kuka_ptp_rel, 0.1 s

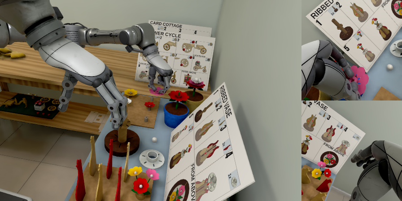R joints 100 40 -65 91 -109 90 -109, 627 17 329, 0 0 -100, 100 0 0, 104, tips 9 -10 133, 25 112 135, 7 113 135, -11 113 131. L joints 38 69 -23 96 78 -66 6, 689 449 157, 0 -9 -100, -93 35 -3, 3, tips 17 -37 123, 18 -65 124, 7 -48 73, -11 -45 65. Torso joints 654. Camera 809 -321 594, -15 84 -53, 97 24 9

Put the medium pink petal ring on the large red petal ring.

L: PTP_REL {A1 1.15, A2 -0.48, A3 -0.16, A4 -1.53, A5 0.75, A6 -0.47, A7 -1.61}
L: GRIP(0.0)
